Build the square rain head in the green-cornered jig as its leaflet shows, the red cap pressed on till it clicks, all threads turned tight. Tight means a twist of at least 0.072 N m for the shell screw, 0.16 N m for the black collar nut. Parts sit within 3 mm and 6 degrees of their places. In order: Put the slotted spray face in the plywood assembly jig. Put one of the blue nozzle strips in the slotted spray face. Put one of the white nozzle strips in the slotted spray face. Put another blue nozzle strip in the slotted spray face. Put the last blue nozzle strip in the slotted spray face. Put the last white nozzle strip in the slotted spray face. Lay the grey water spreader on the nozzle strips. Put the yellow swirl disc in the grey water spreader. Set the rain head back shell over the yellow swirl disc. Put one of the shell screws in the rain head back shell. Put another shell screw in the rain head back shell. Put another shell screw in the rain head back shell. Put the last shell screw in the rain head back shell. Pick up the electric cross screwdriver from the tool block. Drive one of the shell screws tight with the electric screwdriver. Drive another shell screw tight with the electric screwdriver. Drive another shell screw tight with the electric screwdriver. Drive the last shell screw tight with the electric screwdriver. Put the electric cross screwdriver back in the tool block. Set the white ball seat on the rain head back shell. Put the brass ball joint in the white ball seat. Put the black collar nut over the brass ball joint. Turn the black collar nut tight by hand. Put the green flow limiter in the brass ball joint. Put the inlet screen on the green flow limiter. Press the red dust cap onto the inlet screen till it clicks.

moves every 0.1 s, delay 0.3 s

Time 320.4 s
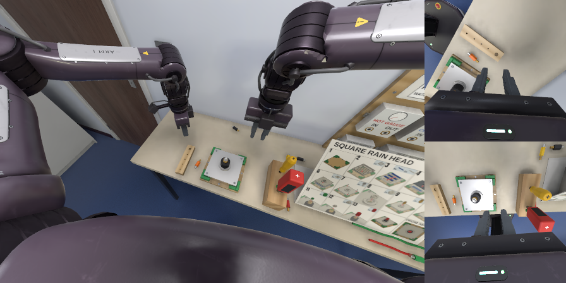C554 R536592323500600501595500470022e591504275 L469615349500600500468500595030e411523308

L500479494500481500500e502485493
L500480494500481500500e502487494
L499481495500481500500e503487494
L499482495500482500500e503489495
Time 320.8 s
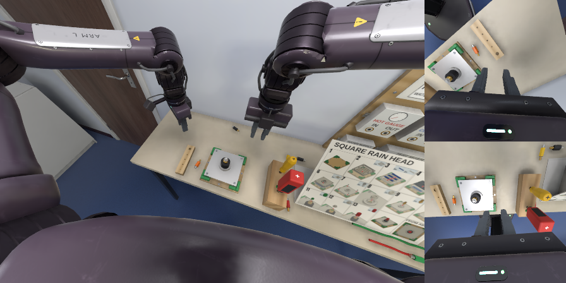C554 R536592323500600500595500470022e591504275 L469606347500600500442500582030e410517304

L500484495500482500500e503489495
L500485496500481500500e504488494
L499487496500481500500e504491496
L499488495499481500500
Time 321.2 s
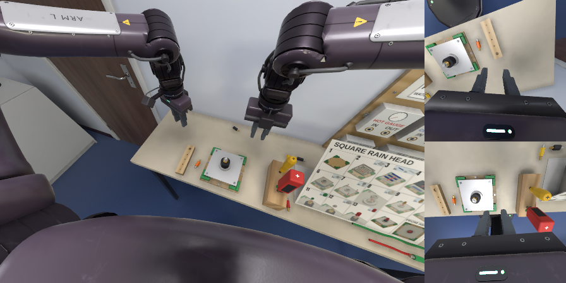C554 R536592324500600500595500470022e591504276 L469598346500600500422500562030e410511301

L500491497500486500500
L500496498500494500500
hold
L500499499500500500500
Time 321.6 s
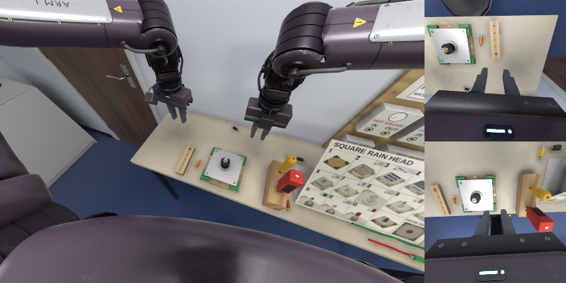C554 R536592324500600500595500470022e591504276 L468593344500600500407500537030e410509299

hold
B500499500
B499495500
B498489499
B498483498
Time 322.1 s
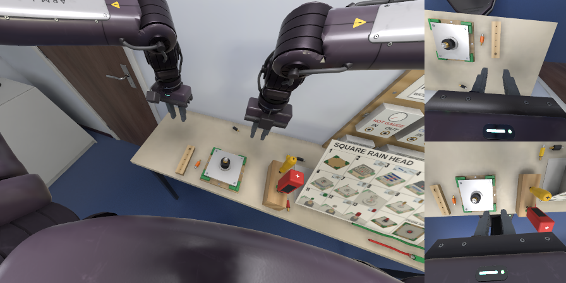C554 R536593323500600500595500470022e591504276 L468592344500600500406500535030e410509299

R504499497500500501500 B497477498
L504499498 B496471498
B496466497
B495462497
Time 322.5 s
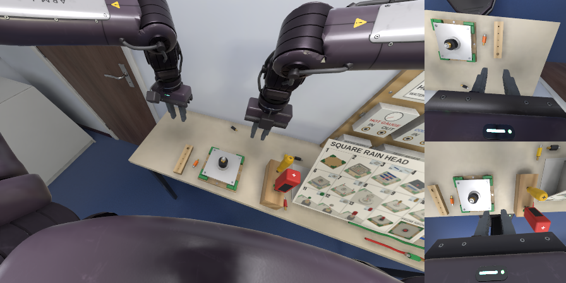C554 R536592323501600500595500470022e594504275 L469592344500600500406500535030e413509299

B494458497
B493453496
B493449495
B493445495
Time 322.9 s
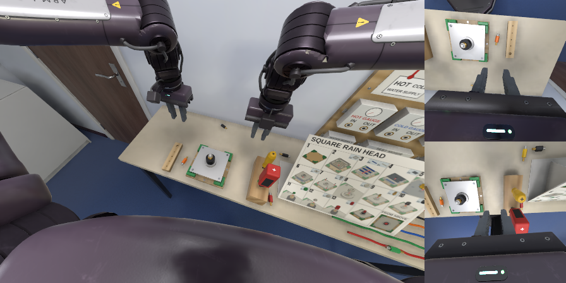C554 R536592323500600500595500470022e594504274 L468593344500600500406500535030e413509298

B492442495
B491439495
B491437495
B491436495
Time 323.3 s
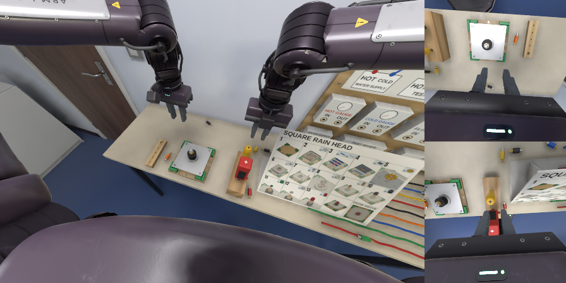C554 R536592323500600500595500470022e596504274 L469592344500600500406500535030e414509298

B491434495
B491433495
B491432494
R501500499 B490432494
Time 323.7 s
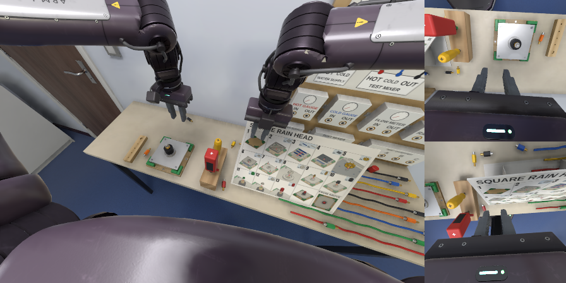C554 R536592323500600500595500470022e595504274 L468592344500600500406500535030e414509298

B491433494
B491435495
B491436495
B491438495
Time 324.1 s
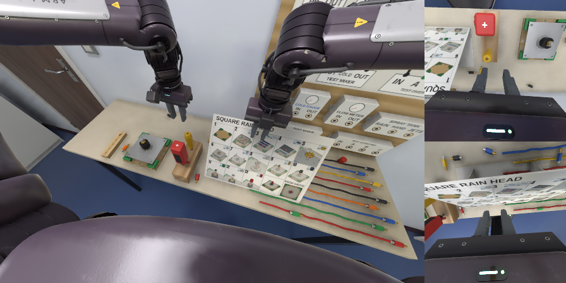C554 R536593323500600500595500470022e595504274 L468592344500600500406500535030e413509298

B492441495
B492444495
B493447496
B493450496
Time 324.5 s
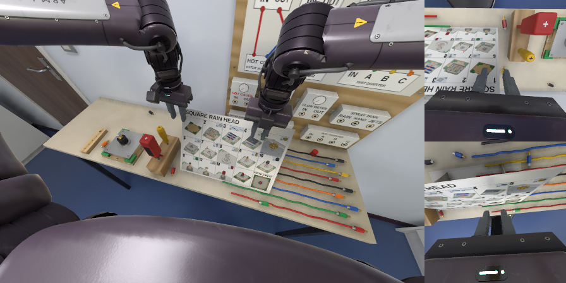C554 R536593323500600500595500470022e594504275 L468592344500600500406500535030e413509299

B494454496
B494459496
B495465497
B496470498
